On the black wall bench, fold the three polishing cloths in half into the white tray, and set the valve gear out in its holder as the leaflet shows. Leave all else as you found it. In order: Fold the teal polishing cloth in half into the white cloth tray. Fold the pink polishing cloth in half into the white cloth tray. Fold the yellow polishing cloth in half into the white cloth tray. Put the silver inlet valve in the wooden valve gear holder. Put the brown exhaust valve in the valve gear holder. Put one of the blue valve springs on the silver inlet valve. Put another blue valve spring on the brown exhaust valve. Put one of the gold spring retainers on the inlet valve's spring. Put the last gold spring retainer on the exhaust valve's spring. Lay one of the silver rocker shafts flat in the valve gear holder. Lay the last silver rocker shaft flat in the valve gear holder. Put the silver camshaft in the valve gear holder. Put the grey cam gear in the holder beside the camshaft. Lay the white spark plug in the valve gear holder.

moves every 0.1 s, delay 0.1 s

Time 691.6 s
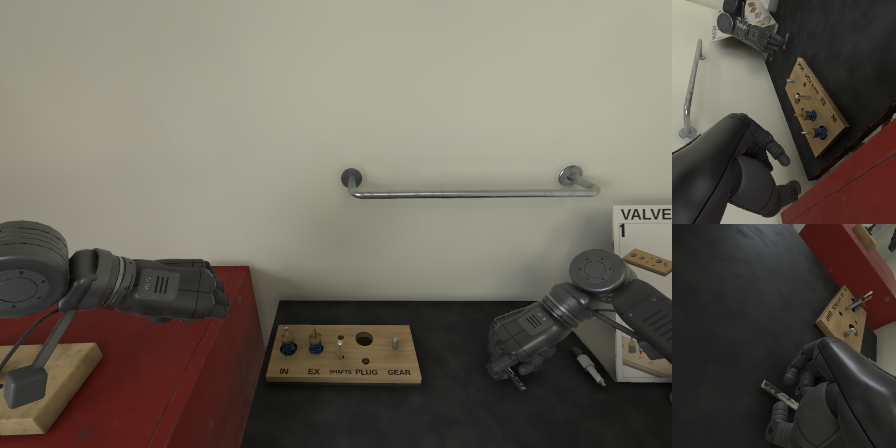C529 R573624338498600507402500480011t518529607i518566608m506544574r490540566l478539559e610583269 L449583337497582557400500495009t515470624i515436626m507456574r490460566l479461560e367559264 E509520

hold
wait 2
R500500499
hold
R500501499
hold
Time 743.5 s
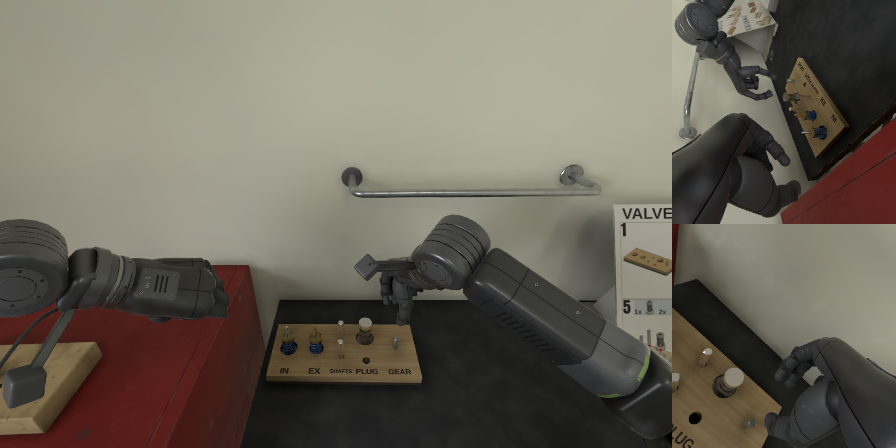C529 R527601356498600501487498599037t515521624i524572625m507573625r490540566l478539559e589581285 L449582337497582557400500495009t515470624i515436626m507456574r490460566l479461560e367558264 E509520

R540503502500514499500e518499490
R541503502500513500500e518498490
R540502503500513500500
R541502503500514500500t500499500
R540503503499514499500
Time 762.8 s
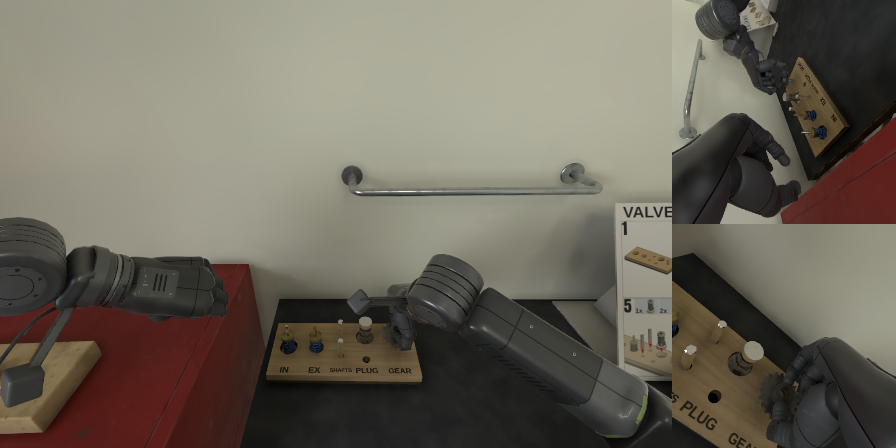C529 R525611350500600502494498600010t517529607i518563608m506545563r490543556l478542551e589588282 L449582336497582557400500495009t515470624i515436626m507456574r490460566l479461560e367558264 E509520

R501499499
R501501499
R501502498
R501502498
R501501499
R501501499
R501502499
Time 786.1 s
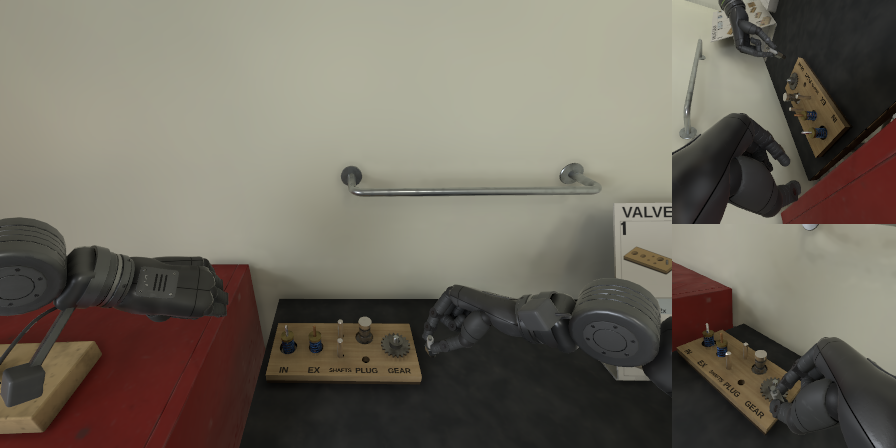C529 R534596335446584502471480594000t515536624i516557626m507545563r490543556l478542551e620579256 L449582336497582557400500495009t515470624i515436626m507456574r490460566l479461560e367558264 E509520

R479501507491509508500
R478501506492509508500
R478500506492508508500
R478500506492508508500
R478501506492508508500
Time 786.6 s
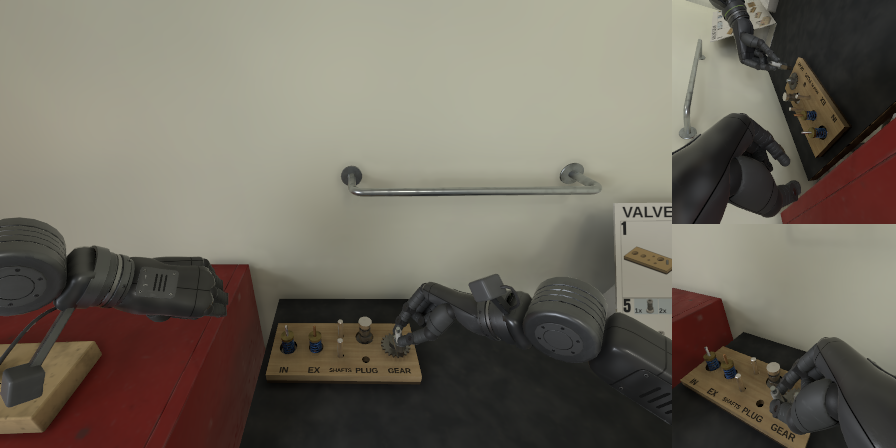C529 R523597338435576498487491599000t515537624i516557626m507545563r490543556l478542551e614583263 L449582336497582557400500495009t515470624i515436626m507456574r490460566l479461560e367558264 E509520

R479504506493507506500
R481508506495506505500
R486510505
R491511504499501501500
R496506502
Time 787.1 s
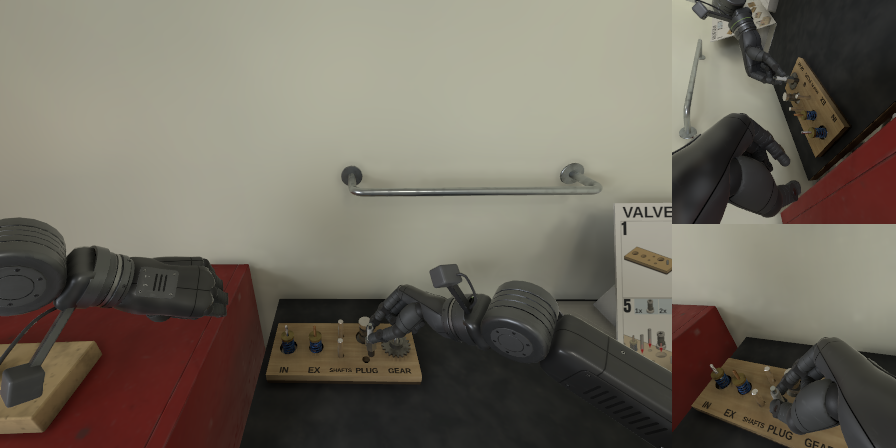C529 R512600342428569498498501600000t515537624i516557626m507545563r490543556l478542551e607588269 L449582336497582557400500495009t515470624i515436626m507456574r490460566l479461560e367558264 E509520

hold
hold
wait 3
R502499499
hold
hold
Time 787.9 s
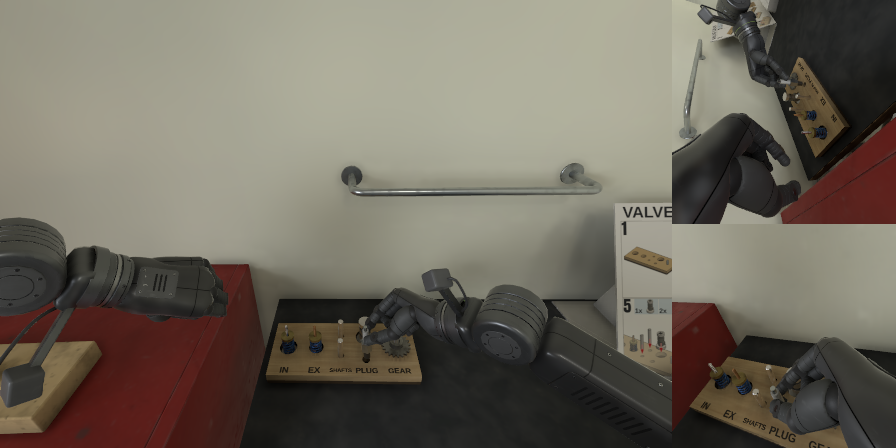C529 R511602343428569498498501600000t515537624i516557626m507545563r490543556l478542551e605589270 L449582336497582557400500495009t515470624i515436626m507456574r490460566l479461560e367558264 E509520

hold
hold
R501500499500500502500
R502501499500500503500
R502502499500500503500
R502501499501500503500
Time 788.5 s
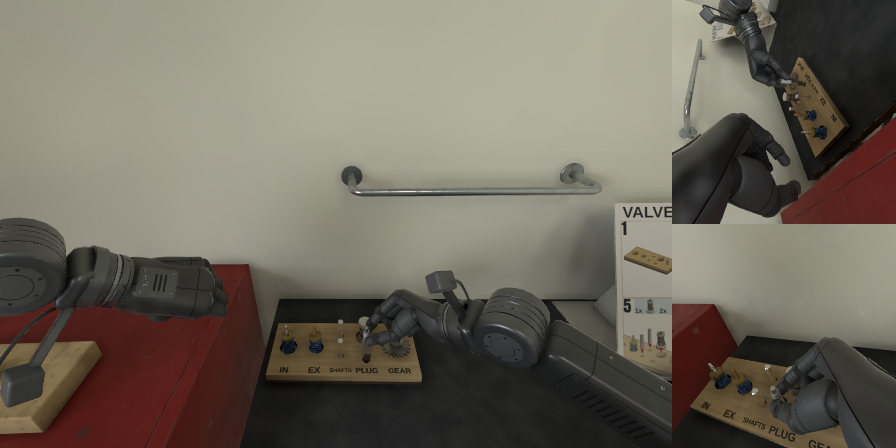C529 R512602343426567498498501600000t515537624i516557626m507545563r490543556l478542551e606590269 L449582336497582557400500495009t515470624i515436626m507456574r490460566l479461560e367558264 E509520

R501502499501500503500
R501502499500500503500e503501496
R501501499500500503500
hold
hold
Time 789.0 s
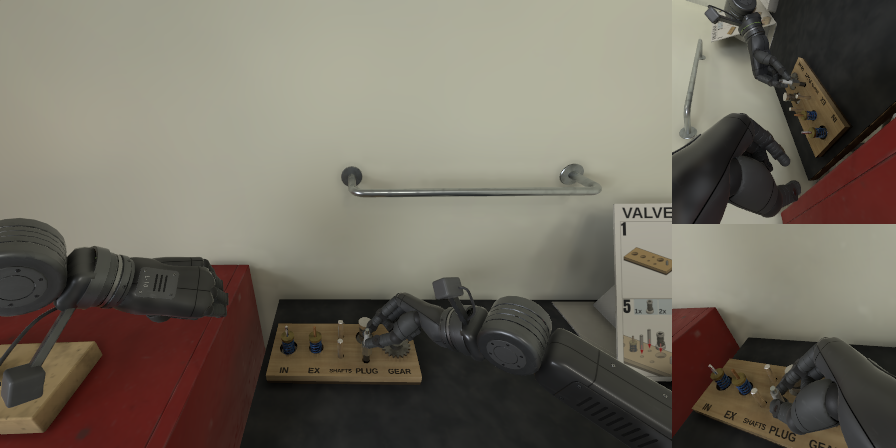C529 R512604343423564498498501600000t515537624i516557626m507545563r490543556l478542551e607591267 L449582337497582557400500495009t515470624i515436626m507456574r490460566l479461560e367558264 E509520

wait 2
R500500499
R500501499
hold
R500501499
R500501499t502511497i502487495
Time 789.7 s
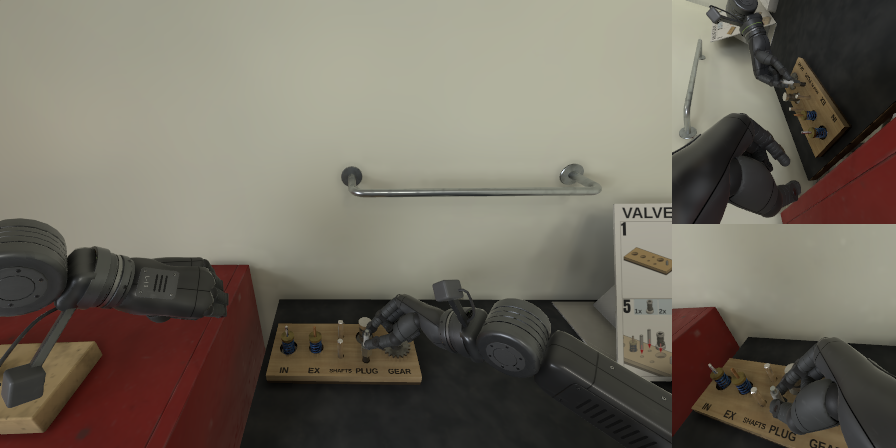C529 R512604343423564498498501600000t515537624i516557626m507545563r490543556l478542551e607591267 L449582337497582557400500495009t515470624i515436626m507456574r490460566l479461560e367558264 E509520

R501502499
R501501499
R501501498
R501501498
R501502499
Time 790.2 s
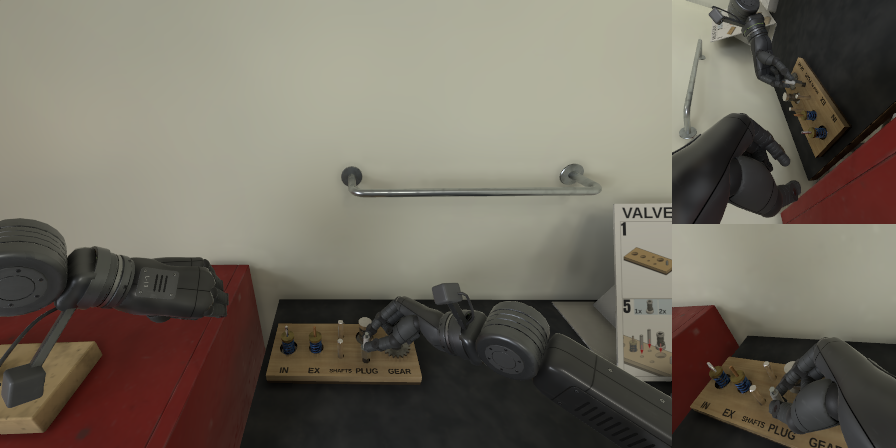C529 R512606343423564498498501600000t515536625i516556625m507545563r490543556l478542551e607592267 L449582337497582557400500495009t515470624i515436626m507456574r490460566l479461560e367558264 E509520

hold
R500501499
R500501499
R500502499
R501502499
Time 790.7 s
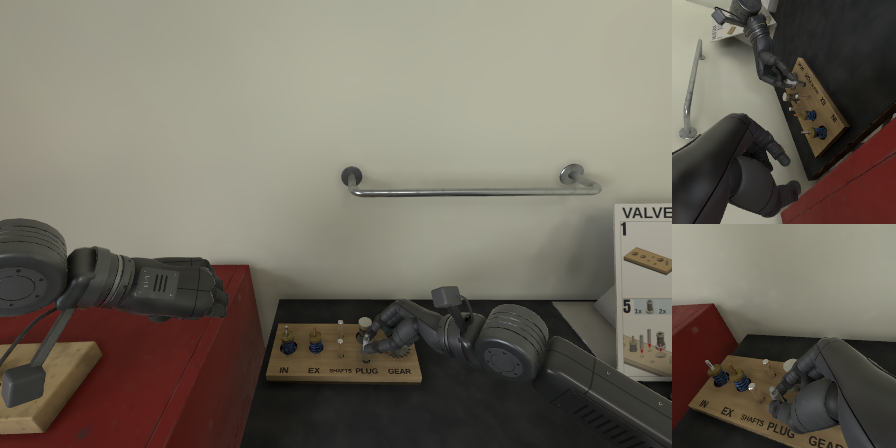C529 R512607343423564498498501600000t515536625i516556625m507545563r490543556l478542551e606593266 L449582337497582557400500495009t515470624i515436626m507456574r490460566l479461560e367558264 E509520

hold
R501500499
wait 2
Rt501506498i501494498
Rt499500500i500500501
Rt500499500i500501500
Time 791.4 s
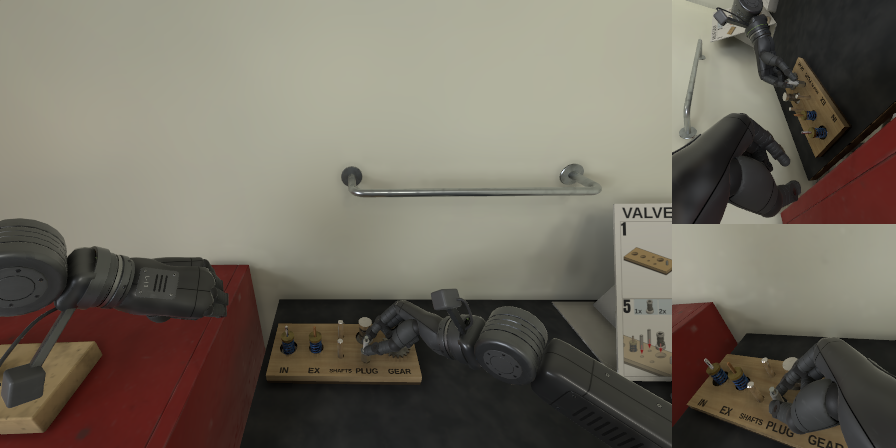C529 R512608343423564498498501600000t515535625i516556625m507545563r490543556l478542551e606593266 L449582337497582557400500495009t515470624i515436626m507456574r490460566l479461560e367558264 E509520

Rt500498500i500501499
Rt500498500i500502499
Rt500498500i499503500
Rt500495500i499506500m500499504r500499504l500499503
Rt500496500
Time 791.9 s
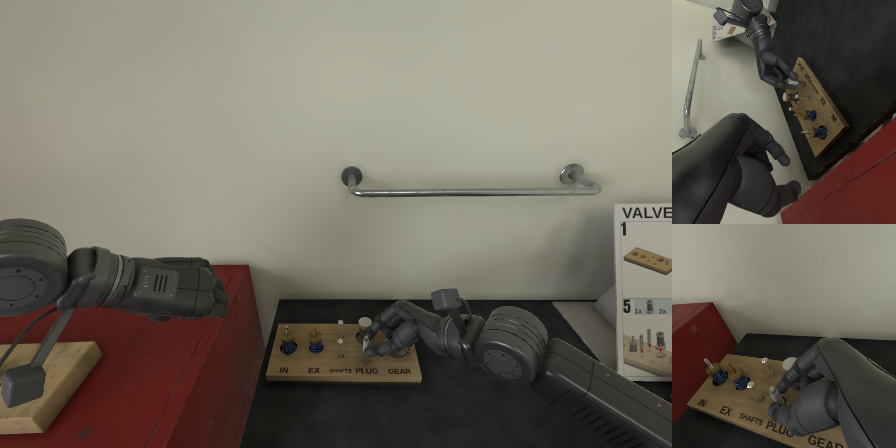C529 R512608343423564498498501600004t515533625i516559625m507545563r490543556l478542551e606593266 L449582337497582557400500495009t515470624i515436626m507456574r490460566l479461560e367558264 E509520

Rm500498505r500498507l501498506
Rm499500506l500499503
Rt500500499i500501500r500501503l500500503
Rm500501504r500500502l500500502
Rr500500502
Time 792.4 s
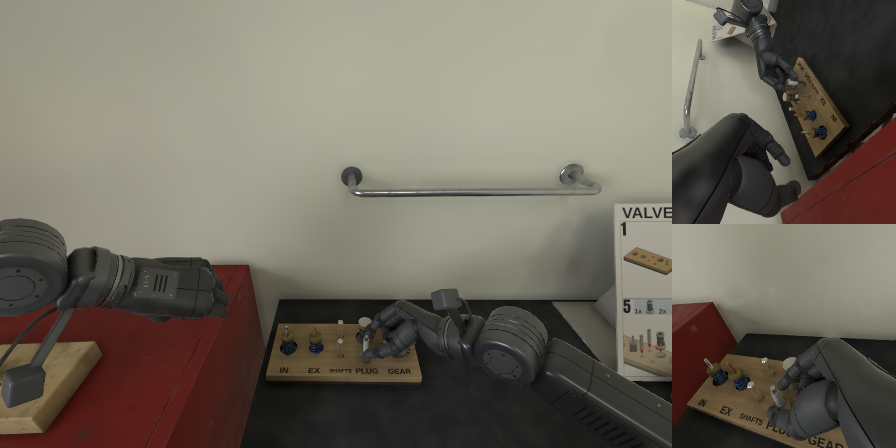C529 R512608343423564498498501600010t515529625i515564625m506543571r490541563l478540557e606593266 L449582337497582557400500495009t515470624i515436626m507456574r490460566l479461560e367558264 E509520

Rm500500502
Rm500500502r500499501l501500501
Rr500499501
hold
Rl500499501
hold
R501498499
R501492499
R502484499t500499500i500501500
R502474498
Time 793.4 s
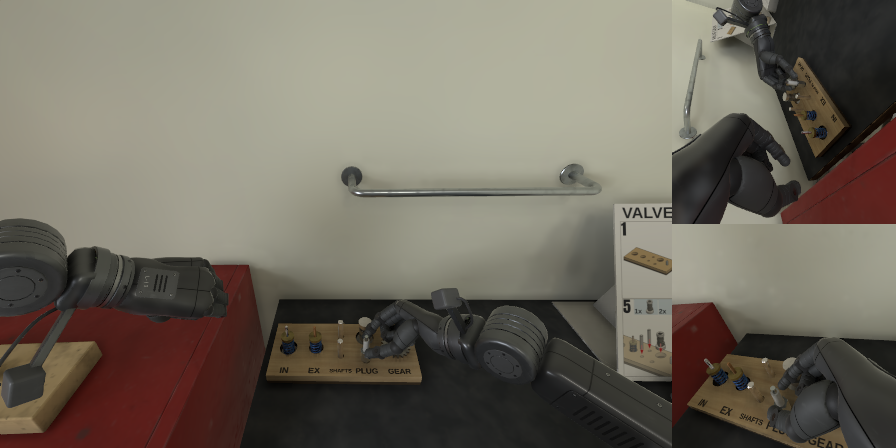C529 R512607343423564498498501600010t515529624i515565625m507544574r490540566l478539560e606593266 L449582337497582557400500495009t515470624i515436626m507456574r490460566l479461560e367558264 E509520

R504469497500500499500t500497500i500503500
R507469491502501496500
R510475485504502493500t500497500i499503500
R513480478505502490500t500495500i499505500
R515482475506502489500t501497500i500503500
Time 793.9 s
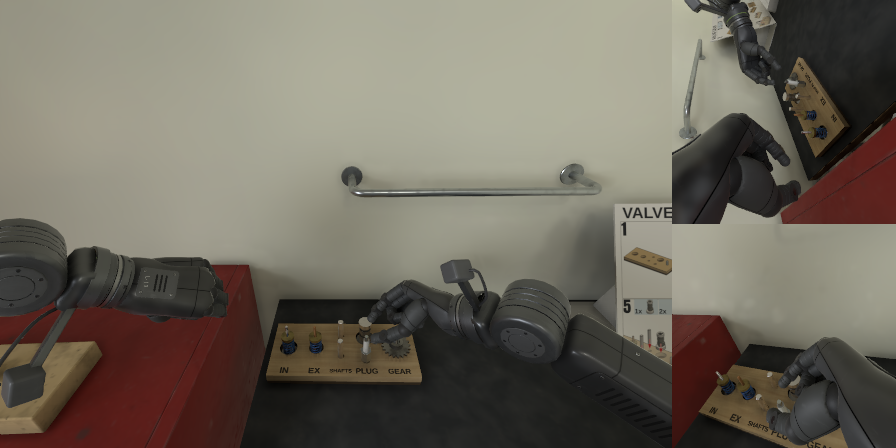C529 R514594340426567501500498600015t515526624i515568625m507544574r490540566l478539560e609586267 L449582336497582557400500495009t515470624i515436626m507456574r490460566l479461560e367558264 E509520

R516484473506503488500t500493500i500507500e515481492
R515485473506503487500t500498500i500502500
R515485473506502487500t500493500i500507500
R515484473506502488500t500498500i500502500
R515485473506503488500t500493500i500507500
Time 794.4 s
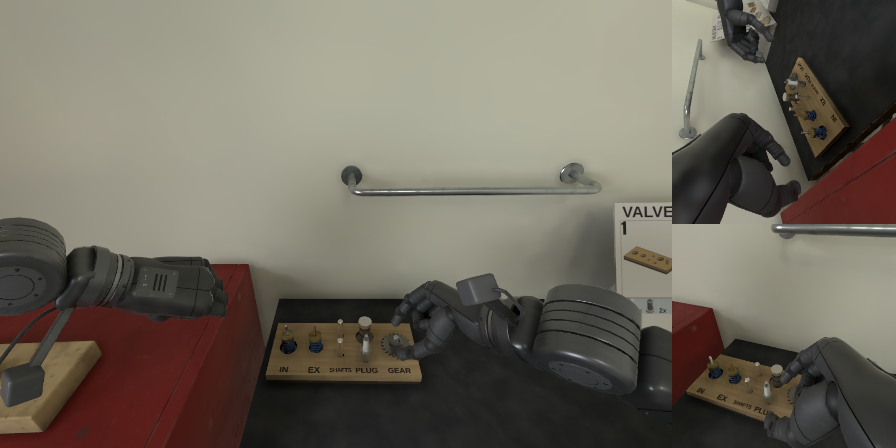C529 R522587328442581511503488599025t515519624i515574625m507544574r490540566l478539560e616578263 L449582336497582557400500495009t515470624i515436626m507456574r490460566l479461560e367558264 E509520

R515485473506503488500t500498500i500502500
R514485473506502487500t500493500i500507500
R514486474505502488500t500498500i500502500
R511488478504502490500t500493500i500506500
R509491484503502493500t500492500i500507500
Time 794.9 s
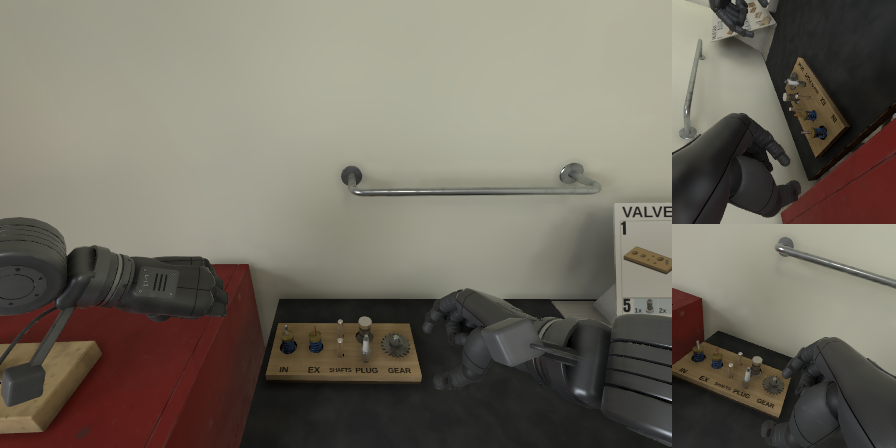C529 R529580316460589523504477597036t515512624i515582625m507544574r490540566l478539560e620570260 L449582337497582557400500495009t515470624i515436626m507456574r490460566l479461560e367558264 E509520

R505495491502501496500
hold
R501499499
hold
hold
L498497496t500502500i500499500
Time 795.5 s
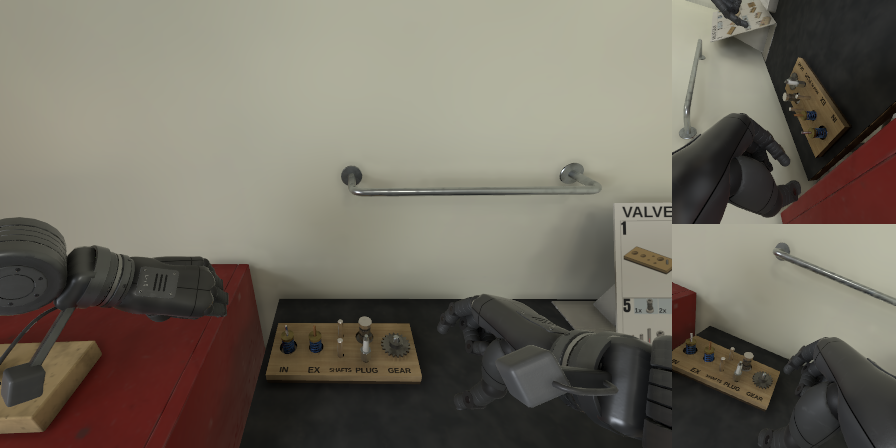C529 R532578312467591526504474596047t514504624i515589625m507544574r490540566l478539560e621568260 L449582337497582557400500495009t515470624i515436626m507456574r490460566l479461560e367558264 E509520

L496495494t500503500i500498500
L493492490t500504500i500496500
L491491488t500502500i500498500
L489490487t500505500i500495500
L489490487t500502500i500498500
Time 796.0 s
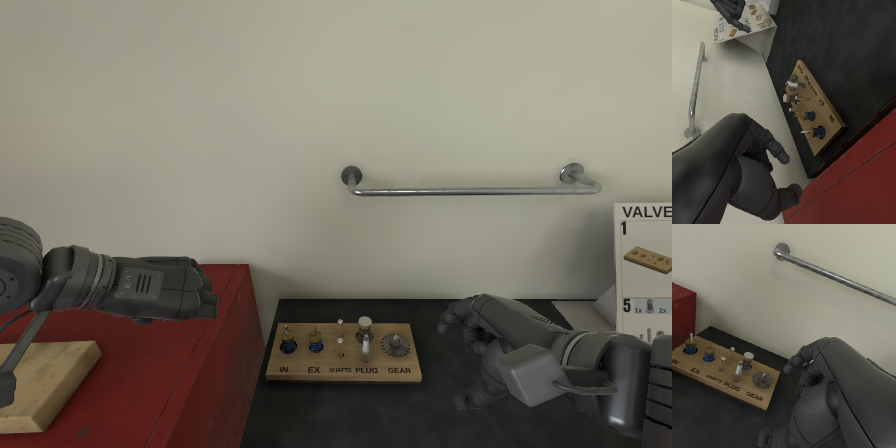C529 R532578312467591526504474596047t514504624i515589625m507544574r490540566l478539560e621568260 L446579333497582557400500495014t515474624i515433626m507456574r490460566l479461560e366558261 E509520

L490490487t500506500i500494500
L489490487t500502500i500498500
L489490487t500507500i500493500
L489490487t500502500i500498500
L490490487t500507500i500494500
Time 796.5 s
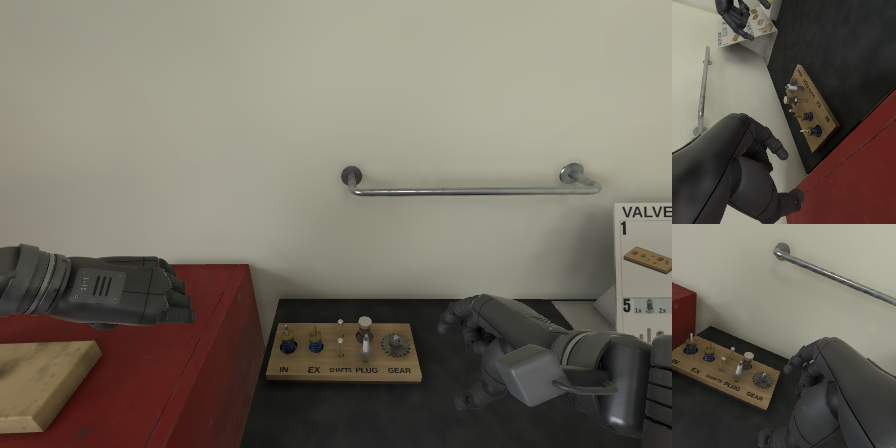C529 R532578312467591526504474596047t514504624i515589625m507544574r490540566l478539560e621568260 L440575327497582557400500495025t515481624i515425626m507456574r490460566l479461560e363556252 E509520

L490490487t500502500i500499500
L490490487t500507500i500494500
L490490487t500502500i500498500
L492492489t500506500i500494500
L494494492
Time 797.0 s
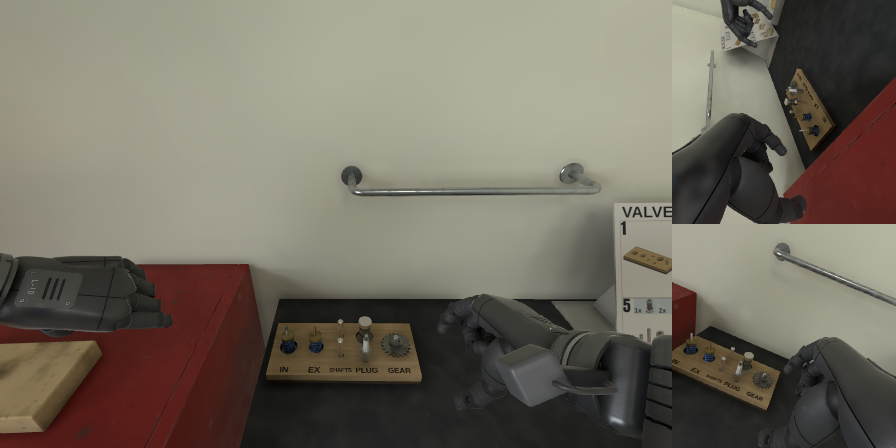C529 R532578312467591526504474596047t514504624i515589625m507544574r490540566l478539560e621568260 L435570321497582557400500495033t515487624i515420626m507456574r490460566l479461560e361556244 E509520

L497496496
hold
Li500499500
hold
hold
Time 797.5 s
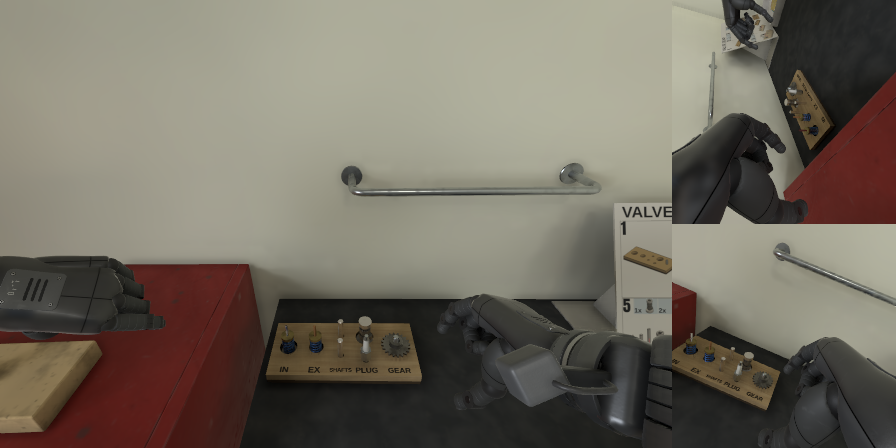C529 R532578312467591526504474596047t514504624i515589625m507544574r490540566l478539560e621568260 L433569320497582557400500495039t515491624i515416626m507456574r490460566l479461560e361556242 E509520

hold
hold
hold
hold
hold
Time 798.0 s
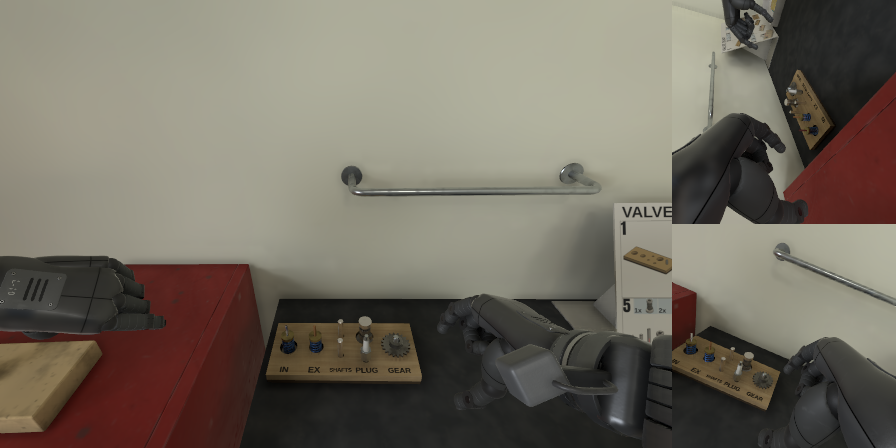C529 R532578312467591526504474596047t514504624i515589625m507544574r490540566l478539560e621568260 L433569320497582557400500495040t515491624i515416626m507456574r490460566l479461560e361556242 E509520

done
